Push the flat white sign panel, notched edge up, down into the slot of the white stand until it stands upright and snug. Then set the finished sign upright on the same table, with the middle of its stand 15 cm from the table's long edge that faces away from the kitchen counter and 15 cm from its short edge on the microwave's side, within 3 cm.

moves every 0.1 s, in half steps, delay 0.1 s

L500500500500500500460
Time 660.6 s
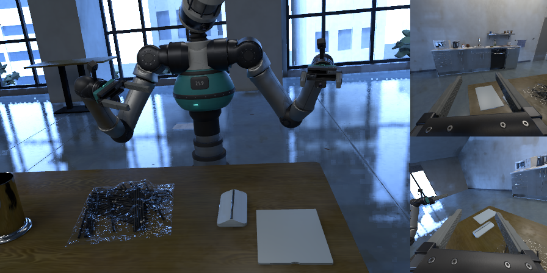C519 R452549501581510442443535426080e414595578 L575548491470507405405494530080e575597585

L497506497503500499460
L492516488505500498460
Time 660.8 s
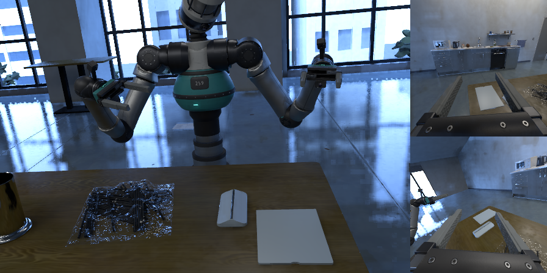C519 R452549501581509442443535426080e414595578 L574548490470507405405494530075e575597585

L483532475511502496460
L473548462518502493460
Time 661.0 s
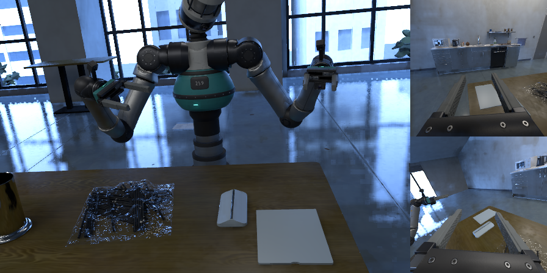C519 R452549501581510442443535426080e414595578 L573550489470510405405494530057e575597585

L465562452526502492460
L459574445528502491460
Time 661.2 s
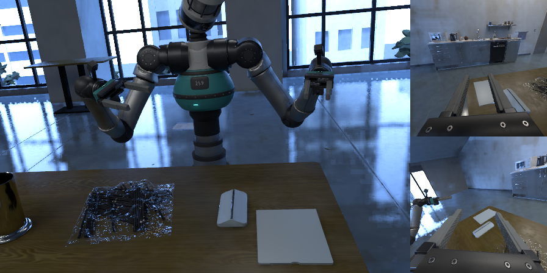C519 R452549501581510442443535426080e414595578 L570556484469518407405495530039e576596584

L459578440531504490466
L459580440531504490500
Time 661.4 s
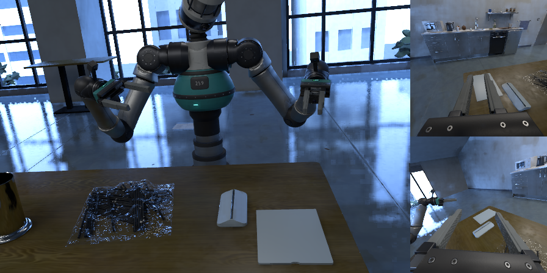C519 R452549501581510442443535426080e414595578 L565565477469530410405495531021e578595580

L458580442531502490500
L456580441531502490500e493486436
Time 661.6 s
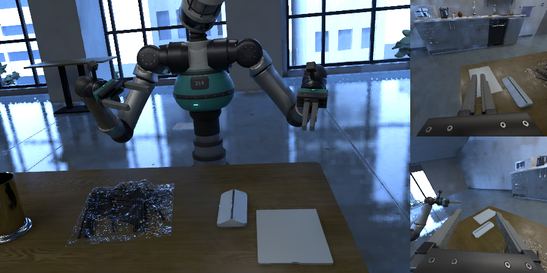C519 R452549501581510442443535426080e414595578 L560573470469541414405495531003e579593575

L458576442531504490500e485486430
L458578442531504490500
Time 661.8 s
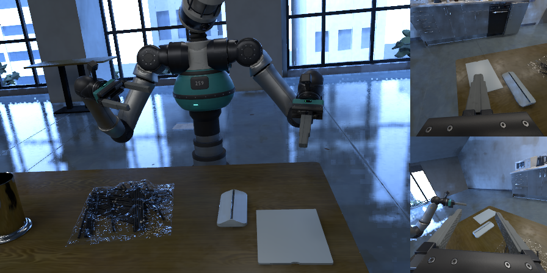C519 R452549501581510442443535426080e414595578 L557580465470550419405495531000e579591568

L457578444531504490500
L457576444531504490500
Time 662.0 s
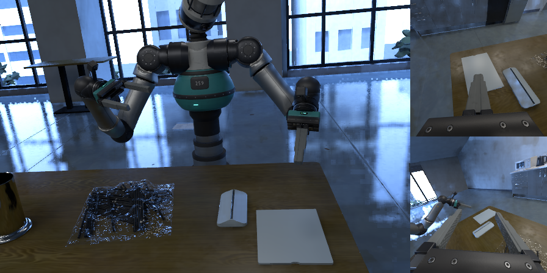C519 R452549501581510442443535426080e414595578 L551591457472563428406495533000e577589560

L457574444528502491500
L459572445526502490500
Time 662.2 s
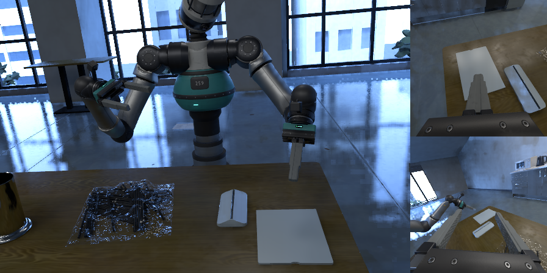C519 R452549501581510442443535426080e414595578 L546599451473572436406495533000e573587552

L463568451521502492500
L466560454515502496500
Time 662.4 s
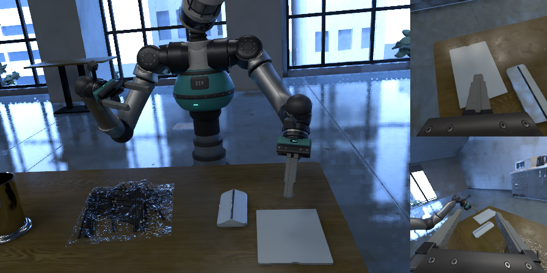C519 R452549501581510442443535426080e414595578 L542607445476579443406495533000e568584544

L471550461508502497500
L475540467
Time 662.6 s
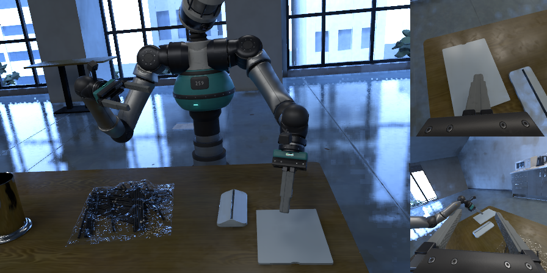C519 R452549501581510442443535426080e414595578 L539614440477582448406495534000e563581538

L482530477
L489520486
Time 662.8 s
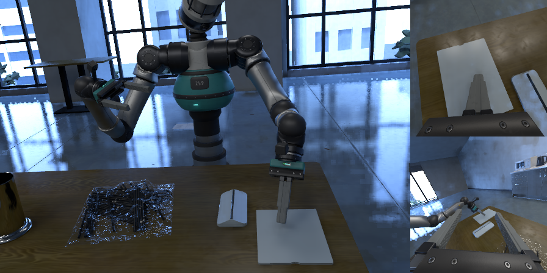C519 R452549501581510442443535426080e414595578 L536618437477582448406495534000e559580535

L495510491
hold
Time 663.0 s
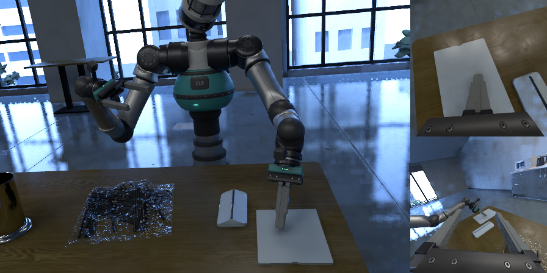C519 R452549501581510442443535426080e414595578 L536620436477582448406495534000e557579534

hold
hold
L501504498
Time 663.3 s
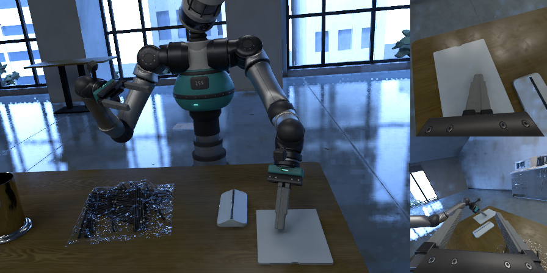C519 R452549501581510442443535426080e414595578 L535620435477582448406495534000e557579533

L502510495
L501512494
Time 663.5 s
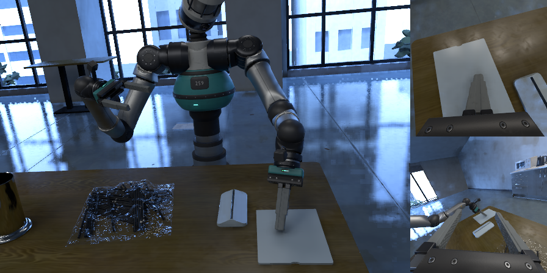C519 R452549501581509442443535426080e414595578 L536621435477582448406495534000e557579533

L502512496
hold
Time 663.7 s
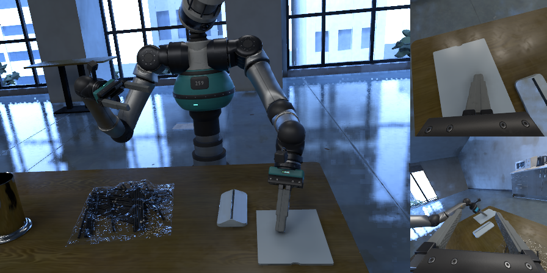C519 R452549501581509442443535426080e414595578 L536621434477582447406495534000e556579533

L502514501
L505514504503498499500
L514512508
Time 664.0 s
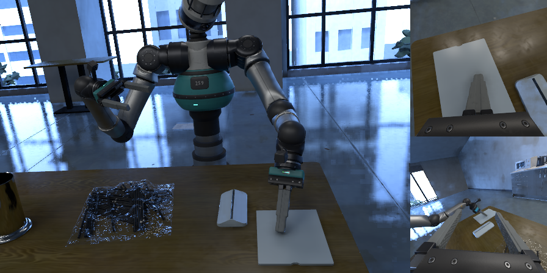C519 R452549501581509442443535426080e414595578 L536621434477582447406495534000e556579533

L529512517502496495500
L546514529502494490500
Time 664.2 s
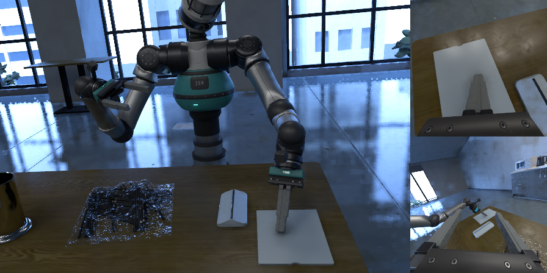C519 R452549501581509442443535426080e414595578 L536621434477582447406495534000e557579533

L562514538503494488500
L578514546504492486500
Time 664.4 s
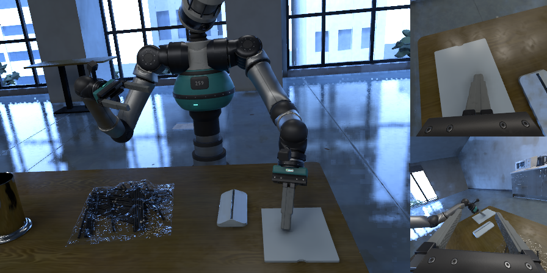C519 R452549501581509442443535426080e414595578 L541621437481582446405498532000e560581536

L587514551503490484500
L586514553503490484500
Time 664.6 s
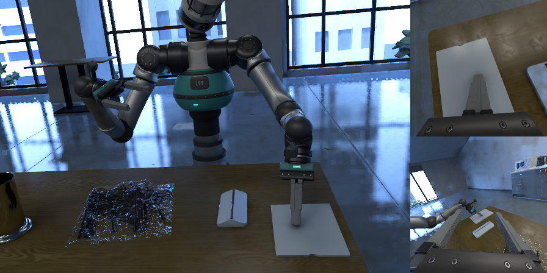C519 R452549501581509442443535426080e414595578 L548621441486583445404503529000e565582540

L577514547505490485500
L564514539504492486500
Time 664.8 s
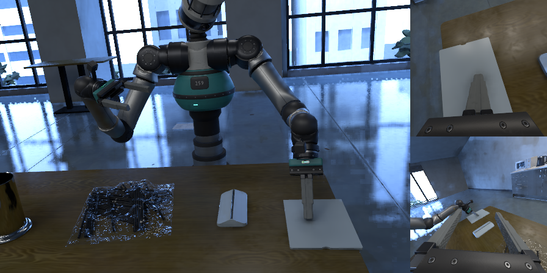C519 R452549501581509442443535426080e414595578 L558621447493583445404508525000e571584546

L550512531504494491500
L536512522503496493500
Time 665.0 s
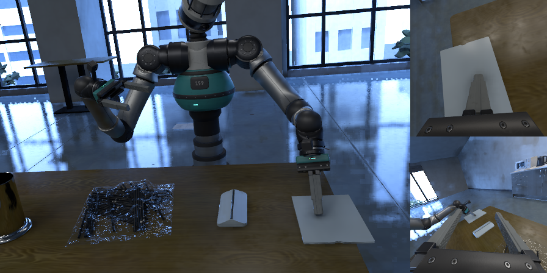C519 R452549501581509442443535426080e414595578 L564621450498583444403513522000e575584550

L520514513
L509514509
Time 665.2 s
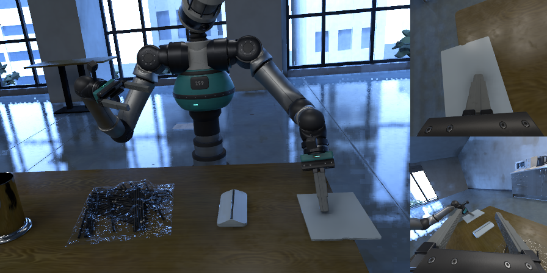C519 R452549501581509442443535426080e414595578 L568621453500583444403515521000e578584552

L504514506505498498500
hold
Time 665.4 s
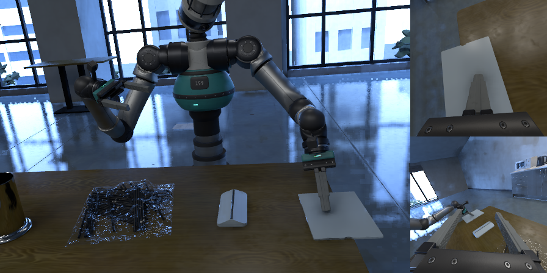C519 R452549501581509442443535426080e414595578 L569621453501583444403515521000e578584552

L500500500500500500500
L502498501500500500500
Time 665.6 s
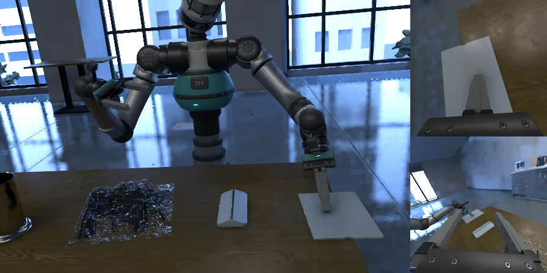C519 R452549501581509442443535426080e414595578 L569621453502583444403515520000e578584552

L503492503503500499500
L504476506504500500500
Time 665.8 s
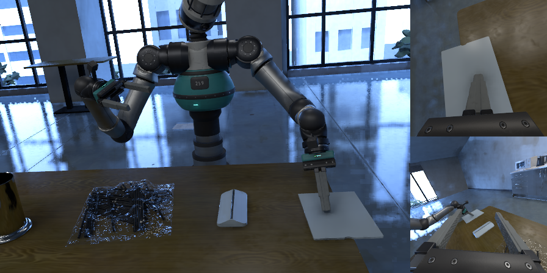C519 R452549501581510442443535426080e414595578 L569621453501583444403515520000e578584552

L506458507503498503540
L510452513500496511540
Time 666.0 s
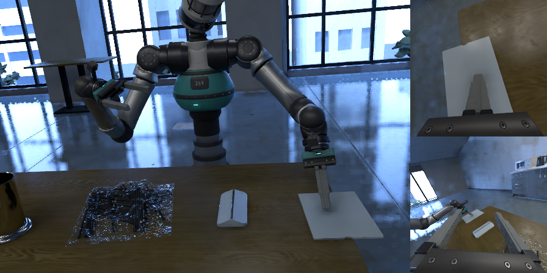C519 R452549501581510442443535426080e414595578 L569618454501584446403515521000e579583552

L513460519496496518540
L521476527498494525539
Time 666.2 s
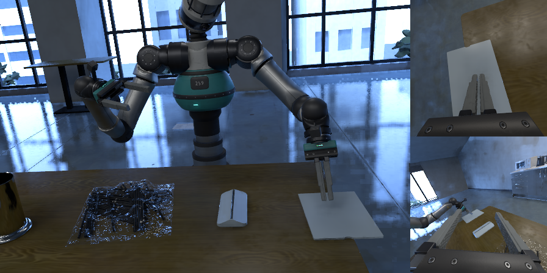C519 R452549501581509442443535426080e414595578 L570613455499584445403511519009e581581552

L525488533497492531500
L528494536496490533500
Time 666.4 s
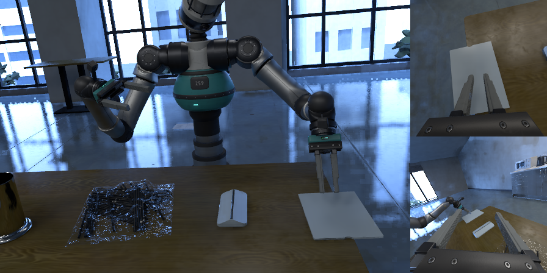C519 R452549501581509442443535426080e414595578 L572610458492583444401502517027e584581556

L527496538496490533500e512514547
L528496536496490533500
